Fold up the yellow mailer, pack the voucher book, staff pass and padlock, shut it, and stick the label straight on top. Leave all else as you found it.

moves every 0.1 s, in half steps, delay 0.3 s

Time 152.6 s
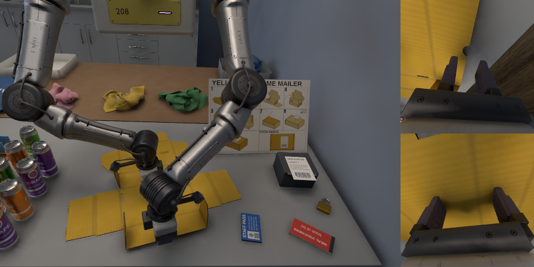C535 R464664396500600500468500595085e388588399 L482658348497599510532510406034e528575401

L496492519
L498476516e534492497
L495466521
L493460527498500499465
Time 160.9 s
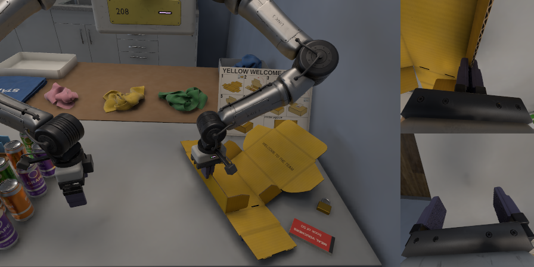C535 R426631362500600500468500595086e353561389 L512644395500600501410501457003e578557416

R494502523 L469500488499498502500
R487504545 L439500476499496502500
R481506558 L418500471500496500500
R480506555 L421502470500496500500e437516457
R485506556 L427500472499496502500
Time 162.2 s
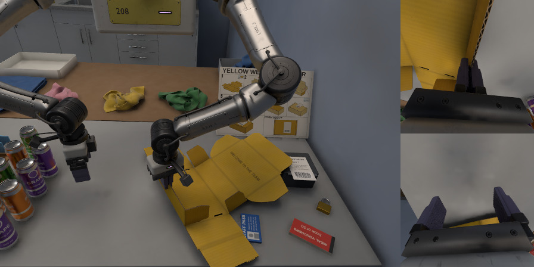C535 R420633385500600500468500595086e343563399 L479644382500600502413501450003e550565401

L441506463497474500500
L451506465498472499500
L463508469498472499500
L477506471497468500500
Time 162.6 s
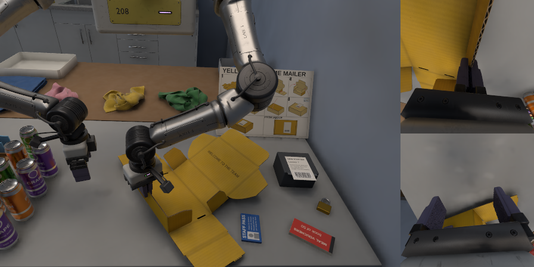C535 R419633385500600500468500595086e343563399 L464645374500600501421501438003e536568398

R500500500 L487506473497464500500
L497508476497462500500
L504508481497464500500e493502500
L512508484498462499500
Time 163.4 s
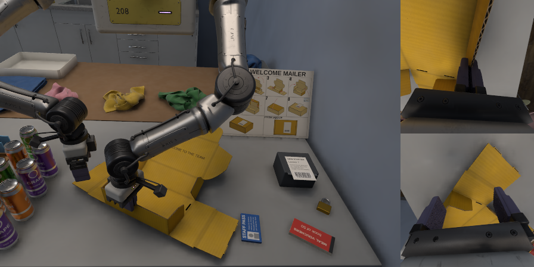C535 R419633385500600500468500595086e343563399 L457648363499600501458501409003e524571398

L532506496498462499500
L536506498498464499500
L538506502498464499500
L543508506498462499500
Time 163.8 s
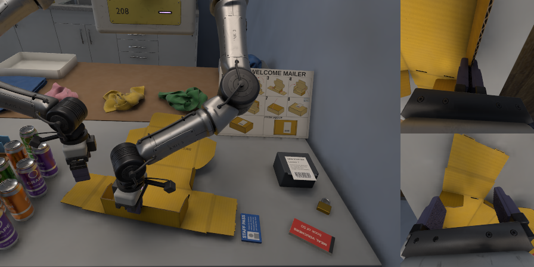C535 R419633385500600500468500595086e343563399 L462649361499600501488501401003e529573400

L546510508500462497500
L541510507500464497500
L531510505500468497500
L518508503498480499500
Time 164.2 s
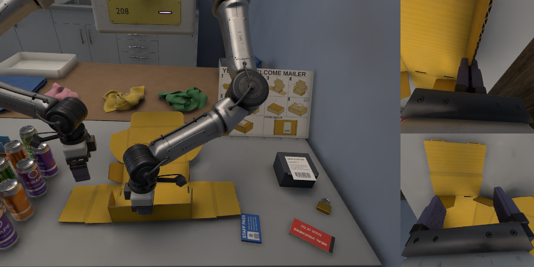C535 R419633385500600500468500595086e343563399 L470651362498600501515501401003e536575404

hold
hold
hold
hold
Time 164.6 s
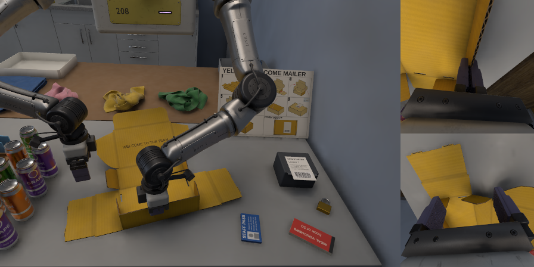C535 R419633385500600500468500595086e343563399 L476652363498600501533501406003e539577406

R507514507500500500460
R515528513500500500460
R518536516500498500460e520518497 L503500500500500497500
R516532512498498499460
R513532509500500500460
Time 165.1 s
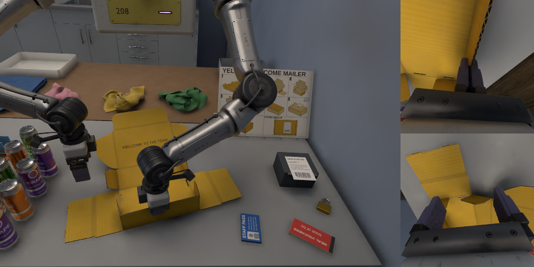C535 R420634385500600500468500595086e343563399 L476652363498600501533501406003e540577406

R513534509500500500460 L500502500
R511534508500500500460
R509532504500500500461
R506534502
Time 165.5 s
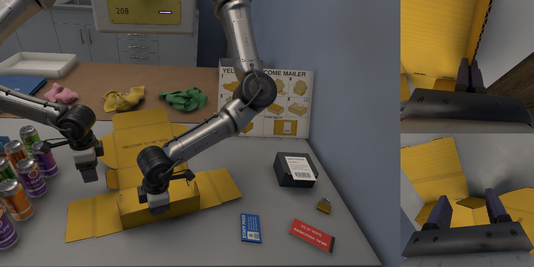C535 R423642388500600500467500595052e348568399 L476652363498600501533501406003e540577406

R509532504
R523520509
R541506515
R552500517
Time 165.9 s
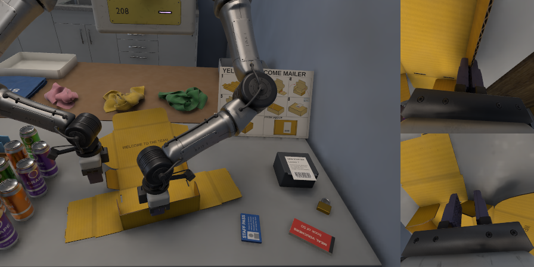C535 R425648389500600500467500594020e350571400 L476652363498600500533501406003e540577406

R552504520
R549502518
R547506517
R541516515
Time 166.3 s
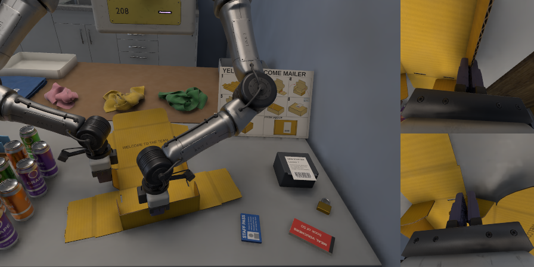C535 R432650391500600500467500594006e356575399 L476652363498600500533501405003e539577406

R532528513
R521534508
R513536507
R505534506
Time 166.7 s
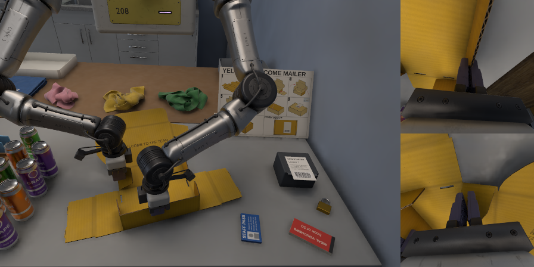C535 R442653395500600500467500594006e366581399 L476652363498600500533501406003e540577406

R500530507
R496526509
R496522509
R498516506
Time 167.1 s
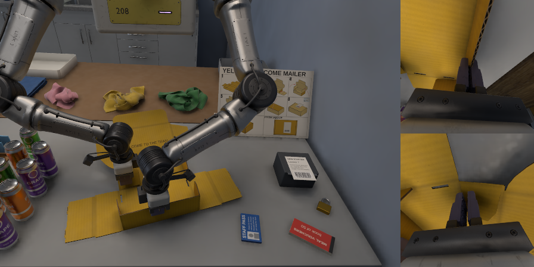C535 R445660396500600500467500594007e369584401 L476652363498600500533501406003e540577406

R499506502
R497488498
R495468494
R486444485e476472478
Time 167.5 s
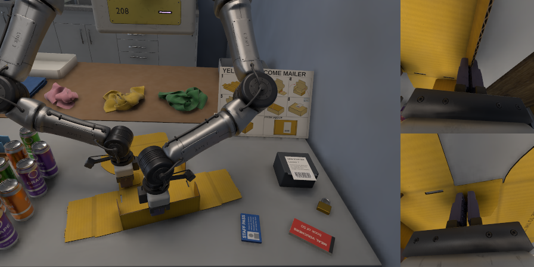C535 R445663397500600500467500595006e369585402 L476652363497600500532501405003e540577406

R477432481
R467426477
R467428477500500500540
R481432482500500500540
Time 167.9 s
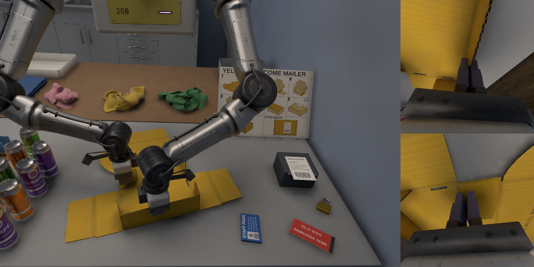C535 R443657396500600500467500594006e367582400 L476652363498600500533501406003e540577406

R498438489500500500540
R510462497500500500540
R512486497500500500540
R509500501502500501540
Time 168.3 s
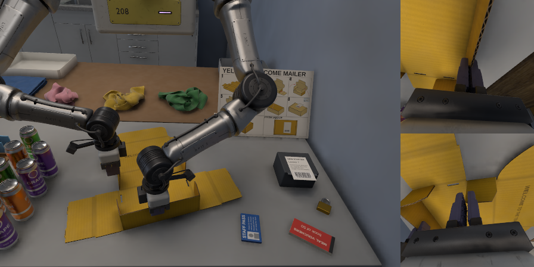C535 R438642392500600500467500594006e359574396 L476652363498600500533501406003e540577406

R504500501500500500540
R500500500500500500540
R500502500500500500540
R500502500500500500536
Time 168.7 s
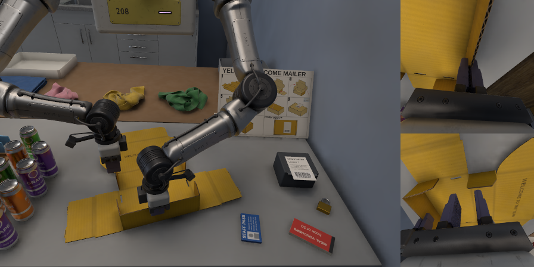C535 R440637391500600500467500595036e360573395 L476652363498600500533501406003e540577406

hold
hold
hold
hold
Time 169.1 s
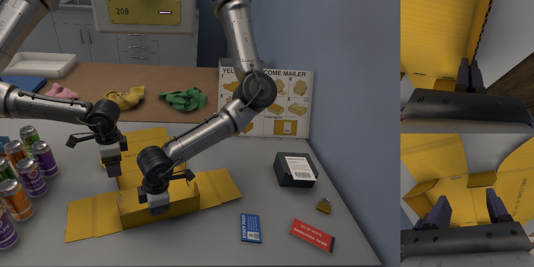C535 R440637391500600500467500595068e360573395 L476652363498600500533501406003e540577406

R491530526
R482560549
R483584547
R493582520
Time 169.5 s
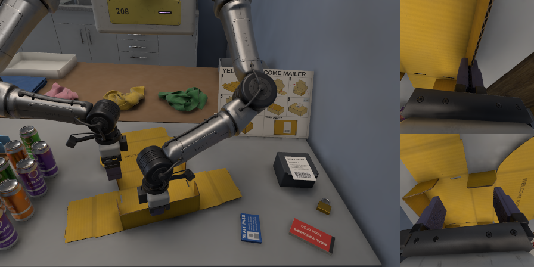C535 R440637391500600500467500595086e360573395 L476652363498600500533501406003e540577406

R507548487
R513508465
R517482453
R515474454
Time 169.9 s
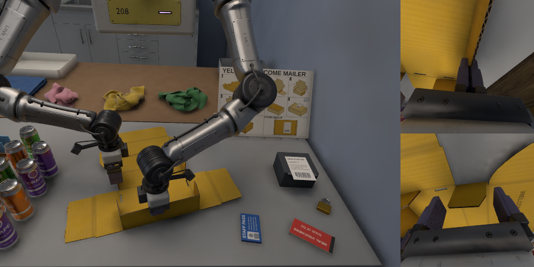C535 R437653398500600500467500595086e361580401 L476652363498600500533501406003e540577406

R515472454
R515474452e515480472
R516480450
R516486450
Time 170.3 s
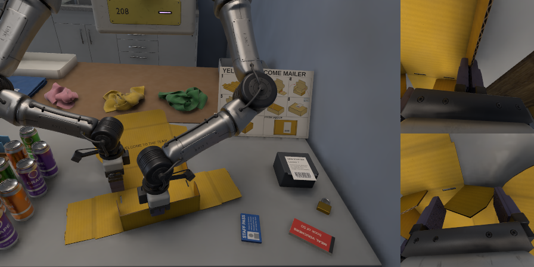C535 R440651391500600501467499594086e363578398 L476652363499600500534500406003e540577406

R517494456
R515498459
R513504465
R511510471
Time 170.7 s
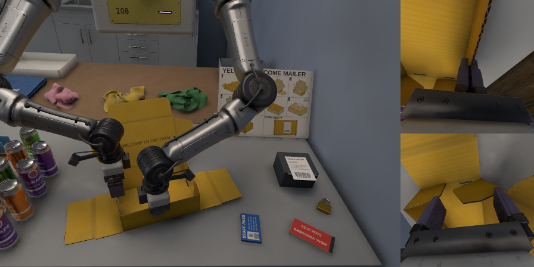C535 R443646382500600501467499594086e366575393 L476652363499600500534500406003e540577406

R508516479
R503518485500500500494
R500514497
R498512503 L499502504501502498513
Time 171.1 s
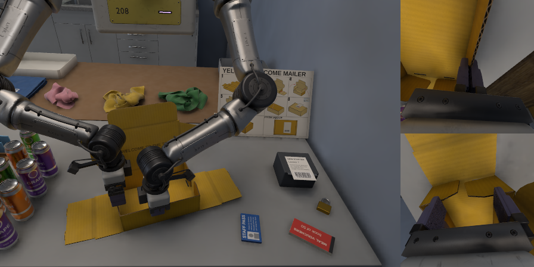C535 R446647374500600500467500595086e370574390 L476652363499600500534500406003e539577406

R497512505
hold
L499500502
hold
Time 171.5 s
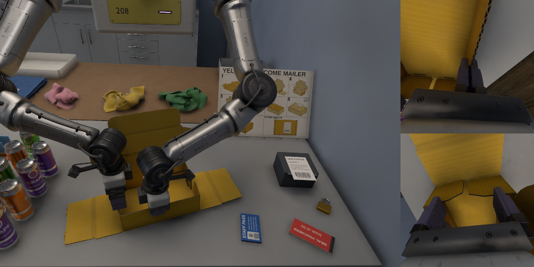C535 R446647373500600500467500594080e371574390 L476652363499600500534501406003e539577406

hold
hold
hold
hold
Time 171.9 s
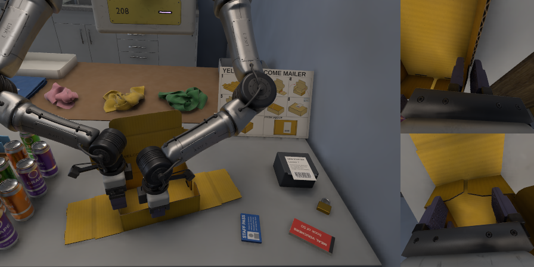C535 R446648373500600500467500594080e371575390 L476652363499600500533501406016e539577406

hold
L498500503
hold
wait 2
L505460506500504500500
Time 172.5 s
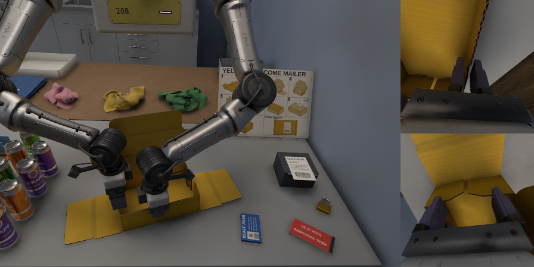C535 R446648373500600500467500594080e371575390 L476652363499600500533501406016e539577406

L518428513500514500500e550466489
L548438529498532499500e576462497
L573478550500552500500
L586500562502562501500
L589502558502564501485
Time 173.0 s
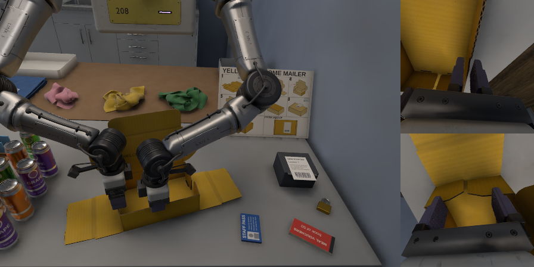C535 R446648373500600501467500594080e371575390 L478643365499600500527500404016e548572405

L587504557501564498500
L587504560501564498500
L587504560500562500500
L589506561500562500500
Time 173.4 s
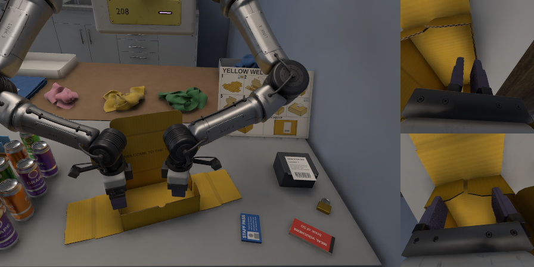C535 R446648373500600500467500594080e371575390 L493642374499600500490500401016e562568410

L589514561500562500500
L587524560503562500500e557464544
L587540560503560500500e547472541
L584552558500556500500e539482542
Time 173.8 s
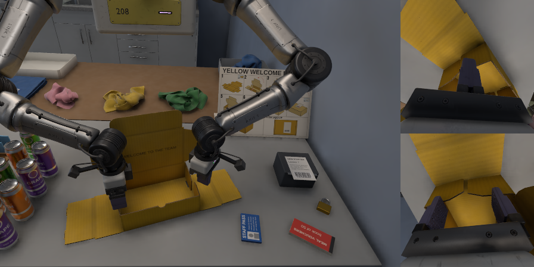C535 R446648373500600500467500594080e371575390 L513643388500600500443500418000e581559421

L585562561500554500500e533490543
L580562557500550500500
L552542537500532500500
L520516517500514500500
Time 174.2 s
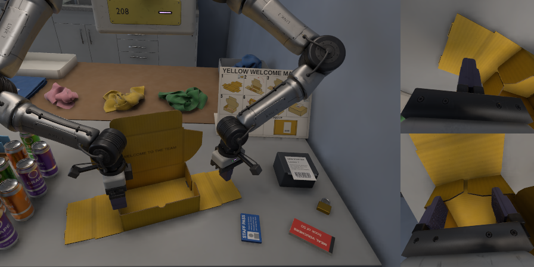C535 R446648373500600500467500594080e371575390 L529650398500600500417500444000e588555428

hold
hold
hold
hold
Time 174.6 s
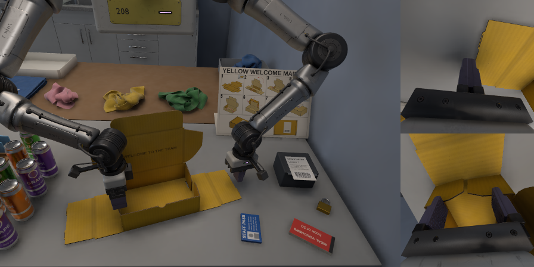C535 R446648373500600500467500594080e371575390 L540659406500600500406500467000e591554433

L500518500500498500500
L500536500
L497538500500498500500
L493526500
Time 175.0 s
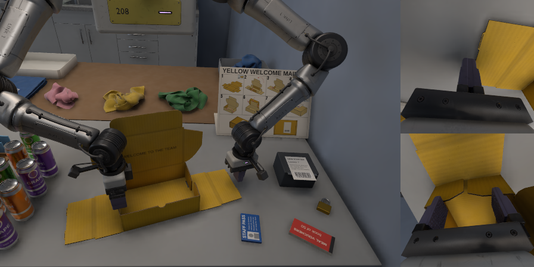C535 R446648373500600500467500594080e371575390 L540659406500600500406500466000e591555433

L485512497
L480504493
L477504494
L483502496
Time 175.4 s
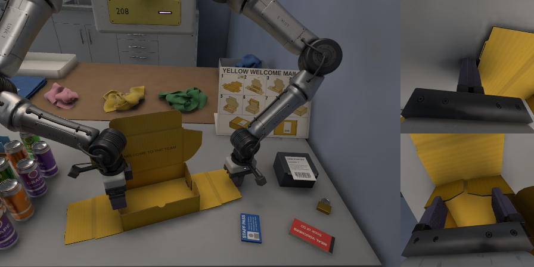C535 R446648373500600500467500594080e371575390 L540665406500600500406500465000e588559432

L488494499
L488484499
R497512505500500500500 L488472496
R498512506 L486462495
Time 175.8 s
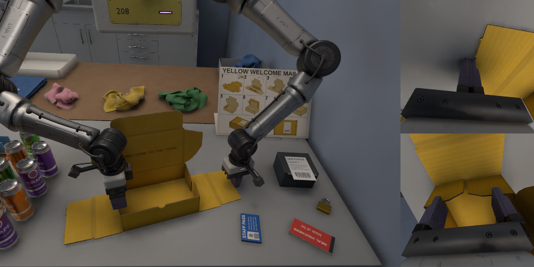C535 R446648373500600500467500594080e371575390 L538665405501600500406501465000e587559431

L479456492
L473454490
L462460488
R497512505 L455468487500500503540
